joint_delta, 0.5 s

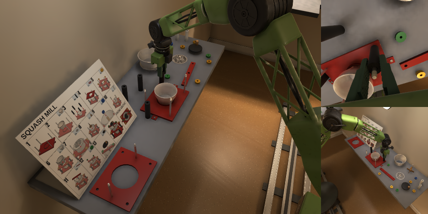R joints 16 43 84 0 53 -18, 923 -249 75, 0 0 -100, 2 -100 0, 21. Torso joints 549. Base. Camera 372 543 855, 40 -57 -72, -81 -58 1

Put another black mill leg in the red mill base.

R500500500500499500517 B500500500
